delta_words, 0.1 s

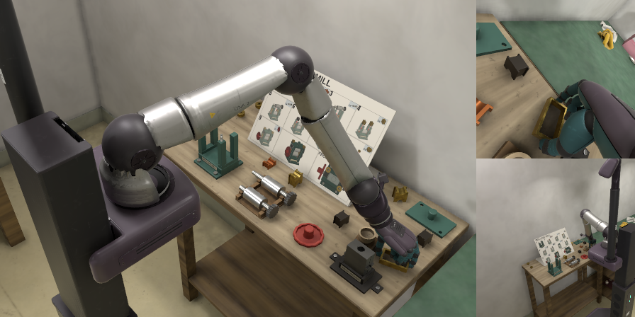R 398 1061 854, 0 100 0, 89 0 -45, 43, tips 15 8 124, 15 88 126, 6 43 69, -10 41 61, -21 40 55. Base. Camera 1085, 0 65 76, 100 0 0

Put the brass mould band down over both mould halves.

R left 7 up 45 near 1 cw 4 close 15t501520498i501481499m500500497r500500497l500500498 B500500500
